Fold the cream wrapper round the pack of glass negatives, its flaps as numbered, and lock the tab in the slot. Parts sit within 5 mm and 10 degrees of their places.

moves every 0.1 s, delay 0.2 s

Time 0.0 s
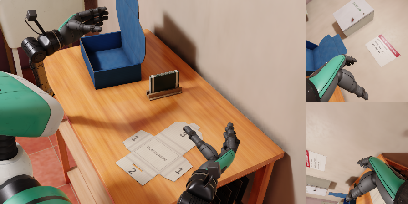C538 R537656423477482596594520527096t515488623i521606624m504606625r487607622l472604602e489737359 L462630519599484496497505400096t515512623i521394624m504394625r487393622l472396602e404722513

hold
R499496499e499495490 L499496499e505498495
R498488499e497484474 L497488498e511494487
R497479498501500499500e494472463 L496478497501500499500e514486479
R497473497e493464463 L497472497e514480476
R498471498e495459466 L498470498e514476476
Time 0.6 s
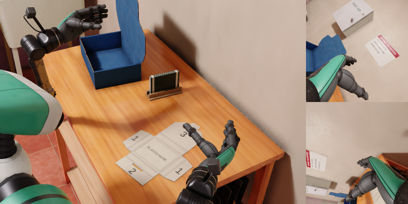C538 R537653423477482596594520527096t515488623i521606624m504606625r487607622l472604602e489734355 L462626519599484496497505400096t515512623i521394624m504394625r487393622l472396602e407721511

R500475500e494463475 L500475500e508478479
R501479501e493467481 L501479501e504480480
R501480501e493468483 L501480501e503481481
R500480500e494468483 L501480500e503481481
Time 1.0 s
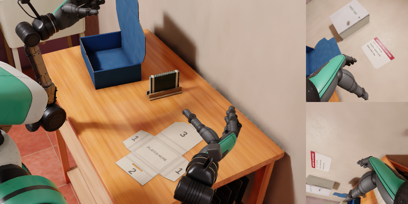C538 R536641422476482595594519527096t515488623i521606624m504606625r487607622l472604602e487719341 L461615518599483496497506400096t515512623i521394624m504394625r487393622l472396602e412711502

R501482500e494469484 L501481500e503482481
R501484501499500501500e494468483 L501482501e504482478
R502488501e492469483 L502487502e502485475
R502495501e493478484 L502495502e504492477
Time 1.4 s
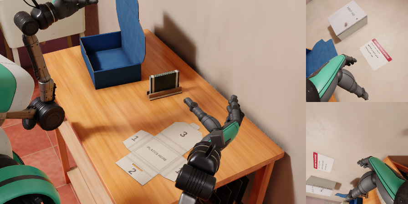C538 R537633422476482595594519527096t515488623i521606624m504606625r487607622l472604602e485705334 L461606519599483496497505400096t515512623i521394624m504394625r487393622l472396602e414703494

R501500501e497490490 Le505498486
R501502501
L501499501
hold
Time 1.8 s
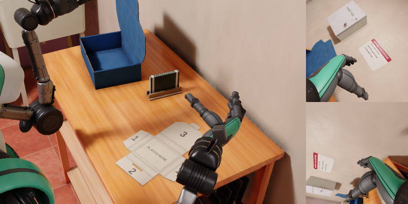C538 R537631422477482596594520527096t515488623i521606624m504606625r487607622l472604602e482696328 L462605519599484496497505400096t515512623i521394624m504394625r487393622l472396602e415699485

hold
B501499493
B502497478
B504495460
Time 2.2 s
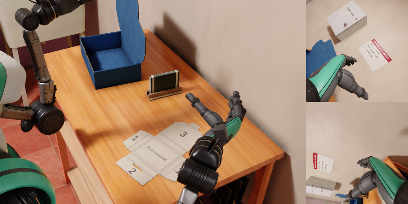C538 R537631422477482596594520527096t515488623i521606624m504606625r487607622l472604602e483696328 L462605519599484496497505400096t515512623i521394624m504394625r487393622l472396602e416699485

B505493446
B506491437
B506491432
B506491434
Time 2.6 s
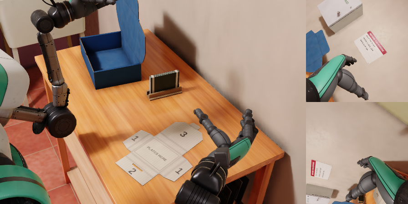C538 R542631403489482598597520515096t515488623i521606624m504606625r487607622l472604602e477696318 L479605509597484484485505401096t515512623i521394624m504394625r487393622l472396602e426699482

B505492442
B504494455
B503497471
hold
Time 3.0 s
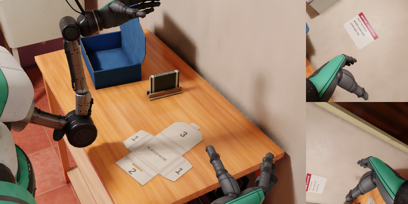C538 R544631374506482598598520497096t515488623i521606624m504606625r487607622l472604602e465696302 L501605489593484467467505406096t515512623i521394624m504394625r487393622l472396602e445699471

hold
hold
hold
hold
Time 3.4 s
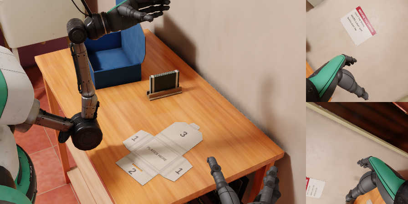C538 R544631369510483598598520494096t515488623i521606624m504606625r487607622l472604602e461696298 L505605485592483464464505407096t515512623i521394624m504394625r487393622l472396602e450699468

hold
R500500500
hold
hold
hold
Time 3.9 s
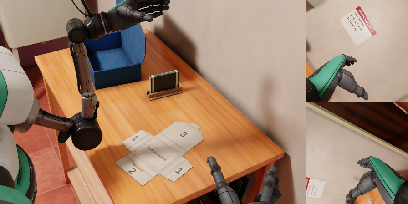C538 R544631369510482598598520494096t515488623i521606624m504606625r487607622l472604602e461696298 L505605485592484464464505407096t515512623i521394624m504394625r487393622l472396602e450699468

L507512515501497505500t500499500i500501500m500501500r500501500l500501500e489504523
L515524531501494510500t500494501i500506501m500507500r500507500l500505503e477507546
L518530540501492512500t500488501i500511501m500512500r500512500l500508504e474505547
L517530541501492512500t500485501i500514501m500512500r500512500e481503530
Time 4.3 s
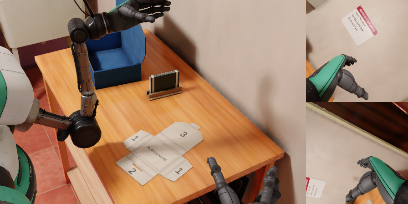C538 R544631368510482598598520494096t515488623i521606624m504606625r487607622l472604602e461696298 L507608489593488466467504406096t515511623i521396625m504395625r487394622l472397603e448700472

L517529539501492513500t500487500i500512500m500512500r500512500l501507503
L518529537502492513500t500488500i500511500m500512500r500512500l501507503
L518529537502492513500t500489500i500511500m500512500r500512500l500511502
L517531538501491512500t500494500i500504500m500505500r500505500
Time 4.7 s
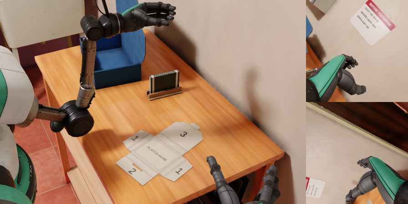C538 R544631369510482598598520494096t515488623i521606624m504606625r487607622l472604602e461696298 L514621506597505477477500403068t515494624i521412626m504410625r488410622l472406607e440702486

L514532538501491513500t500496500i500505500m500505500r500505500l500505500
L512533536502491514500t500498500i500502500m500501500l500504500
L510535534502490514500t501483498i500510499m500505499
L508537533502490515500t500498500i500502500m500501500e492499510
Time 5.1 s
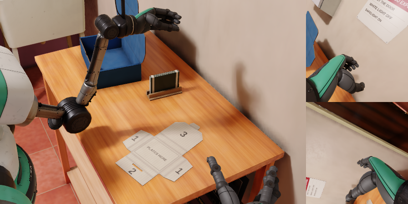C538 R544631369510482598598520494096t515488623i521606624m504606625r487607622l472604602e461696298 L521635522596524488488499401051t515486624i521420626m504420625r488419622l473416609e437701490

L504539531502490515500t500503500i500499500m500501500e491499511
L501540529502490516500e491500509
L498541526502489516500i500498500e492501506
L496540524502489516500
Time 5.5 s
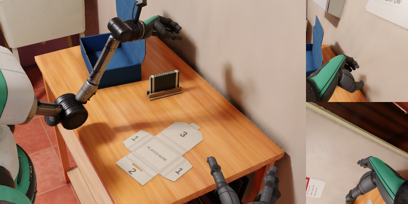C538 R544631369510482598598520494096t515488623i521606624m504606625r487607622l472604602e461696298 L523652536590544502502501400045t515483624i521423625m504422625r488421622l473419609e434701494

L495542523501490515500
L494542522502490515500
L493542521502490516500
L492542519502489516500
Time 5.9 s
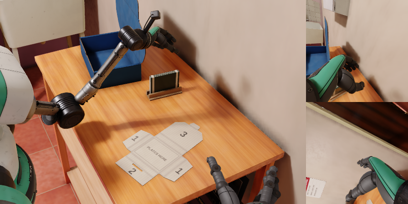C538 R544631369510482598598520494096t515488623i521606624m504606625r487607622l472604602e461696298 L521670546576563515516505401048t515485624i521422625m504422625r488421622l473419609e431702496

L490542513502489516500e496502503
L488540507502490515500
L487532499501492512500
L488522494501495508500
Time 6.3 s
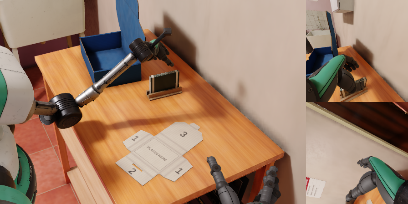C538 R544631369510482598598520494096t515488623i521606624m504606625r487607622l472604602e461696298 L517689553556578527529513405048t515485624i521422625m504422625r488421622l473419609e429703497

L492512494500497505500
L496504497500499502500
hold
hold
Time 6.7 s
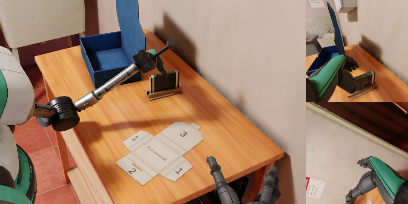C538 R544631369510482598598520494096t515488623i521606624m504606625r487607622l472604602e461696298 L512697552546583532534517407048t515485624i521422625m504422625r488421622l473419609e426705496

hold
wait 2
L503509502
L507518505500501500500t500497500i500503500m500503500r500503500l500503500
L511524507t500494500m500501500
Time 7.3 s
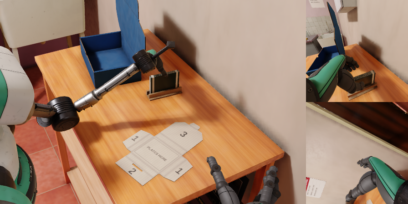C538 R544631369510482598598520494096t515488623i521606624m504606625r487607622l472604602e461696298 L512697552546583531533517407048t515485624i521422625m504422625r488421622l473419609e426705496

L513524509t501483498i500508499m500504500r500505500l500505500
L512521508t500497500i500504500m500504500r500504500l500504500
L509516506t500495499i500504499r500506500l500506500
L505509503t501485496i500510498m500507499r500507500l500506500
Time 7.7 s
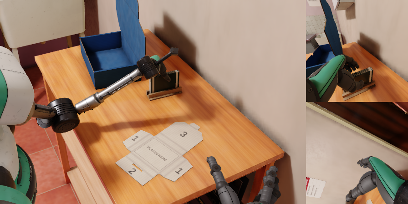C538 R544631369510482598598520494096t515488623i521606624m504606625r487607622l472604602e461696298 L516706555546583531533517407038t516477624i521426625m504424625r488424622l473422609e427706494

L502505502t499499500i500504500m500504500r500504500l500504500
Lt499501501i500501501m500504500r500505500l500505500
Lt499510503i500500502m500504501r500505500l500505500
Lt500506501i500503500m500504500r500505500l500505500
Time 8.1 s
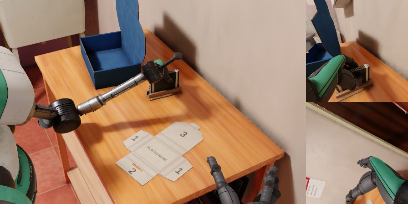C538 R544631369510482598598520494096t515488623i521606624m504606625r487607622l472604602e461696298 L519711556546583531532517407019t516467622i521435624m504431625r488432622l472429609e428706494

Li500505500m500505500r500505500l500505500
Li500506500m500505500r500505500l500505500
Lm500505500r500505500l500505500
Li500505500m500505500r500505500l500505500
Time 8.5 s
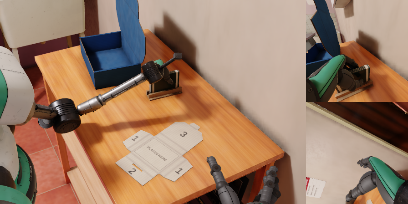C538 R544631369510482598598520494096t515488623i521606624m504606625r487607622l472604602e461696298 L519711556546583531532517407025t515476624i521436625m504435625r488438622l472435609e428706494

Li500506500m500505500r500505500l500505500
Li500501500m500505500r500505500l500505500
Lm500505500r500505500l500505500
Lm500505500
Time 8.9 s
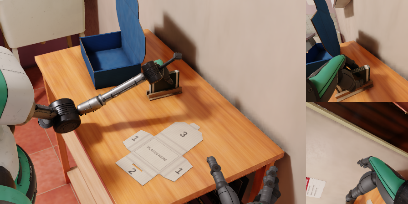C538 R544631369510482598598520494096t515488623i521606624m504606625r487607622l472604602e461696298 L519711557546583531533517407020t515477624i521442626m504442625r488444622l472442609e428706494

Lt500492499i500505499m500502499r500502499l500502500
Lt502476494i499514495m500505497r501504498
Lt504463486i499520491m500508495r501505498
L500496499t504462483i499520490m501511494r501506497
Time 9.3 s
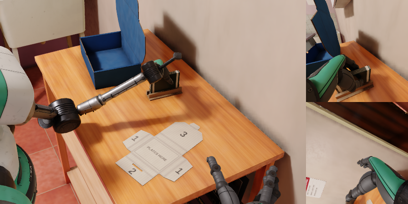C538 R544631369510482598598520494096t515488623i521606624m504606625r487607622l472604602e461696298 L519711557546583531532517407016t515475624i521443626m504446626r487448622l472447609e428706494

L500491499t504461482i496522490m501513494l500502500
L500482500t504460481r501506497l500503500
L500477500i498523489
L499481500i498524488
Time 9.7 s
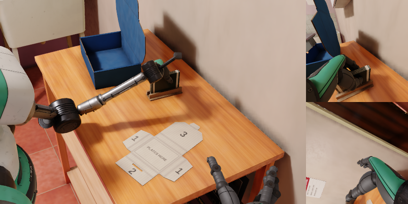C538 R544631369510482598598520494096t515488623i521606624m504606625r487607622l472604602e461696298 L519710556546583531532517407010t516471624i521445625m504447625r488449621l472447609e428705494

L499490500e500495504
Lt501462481r500504498
hold
hold
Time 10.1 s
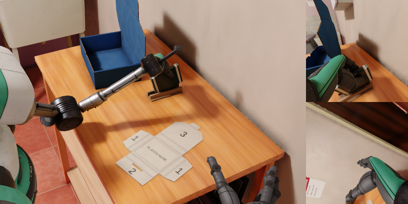C538 R544631369510482598598520494096t515488623i521606624m504606625r487607622l472604602e461696298 L519704556546583531532517407009t518470624i521445626m503448625r488449621l472450609e430703495

hold
hold
Lt500462482m502512493
L499498499
L499497499
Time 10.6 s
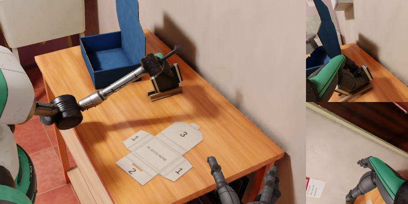C538 R544631369510482598598520494096t515488623i521606624m504606625r487607622l472604602e461696298 L519704557546583531532517407009t518470624i521445626m503447625r487450621l472450609e429703495

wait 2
Lt499462482
hold
L500500500498500503500t499460480i498526487m501513493
L501503501495501508500
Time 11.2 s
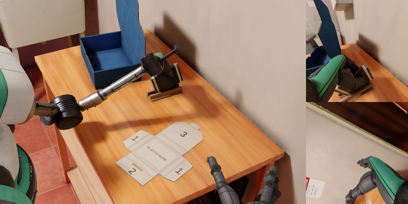C538 R544631369510482598598520494096t515488623i521606624m504606625r487607622l472604602e461696298 L519704556546583531532517407009t518470624i521445626m504447625r487449621l472450609e430703495

L502505501494501512500t499459479i498526486m500513492
L501506501493501514500
L501506501493501514500
L501506501494501512500m504514492
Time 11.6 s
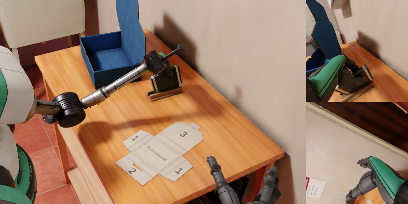C538 R544631369510482598598520494096t515488623i521606624m504606625r487607622l472604602e461696298 L519706557538589526530515406009t517470624i521445626m504447626r487449621l472450609e433700495

L500506500496501508500
L499506500498501504500
L500505500t498477492i499514494m500507496r501502499
Lt499500500i499500500m498501499r500501500
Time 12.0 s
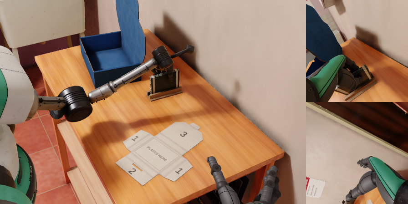C538 R544631369510482598598520494096t515488623i521606624m504606625r487607622l472604602e461696298 L519709556523596517526511404009t517470624i521445626m504447625r487449621l472450609e438694495

L500502499t500501500i500499500m498499500r500499500l500499500
Lt500501500i500499500m499499500r500498500l499498500
Lt500501500i500498500m499498500r500497500l500497500
Lt499502500i500498500m499498500r500497500l500496500
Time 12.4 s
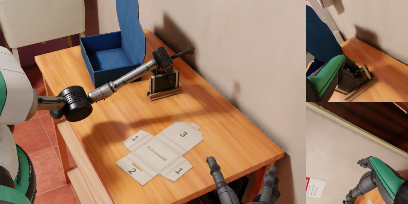C538 R544631369510482598598520494096t515488623i521606624m504606625r487607622l472604602e461696298 L519710556522596517525511404013t517473624i520444626m503446625r487448621l472450609e439694495

Lt499506500i500490499m500489500r500491500l500490500
Lt498507500i500488499m501486500r500486500l500483500
Lt499503500r500487500l500486500
Lt499498500i500496500m501495500l500491500
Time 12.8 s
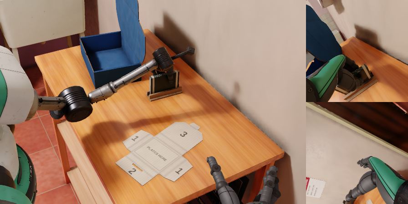C538 R544631369510482598598520494096t515488623i521606624m504606625r487607622l472604602e461696298 L519711556522596517525511404020t517475624i521440626m502442626r487443621l472444609e439694495

Lm501499500l500496500
hold
hold
hold
